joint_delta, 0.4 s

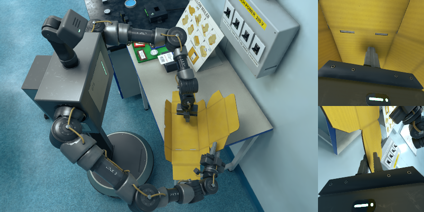R joints 60 33 -91 57 6 52 98, 666 -141 1006, 24 97 -8, -81 24 54, 14. L joints 84 8 -114 84 -58 -6 72, 526 51 896, 7 -11 -99, 99 -7 8, 0. Torso joints 849. Base. Camera 484 -594 2121, -9 51 -86, 99 9 -5

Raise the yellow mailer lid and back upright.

R573552379598538537294499 L490499496489508502491500 T499 B500500500
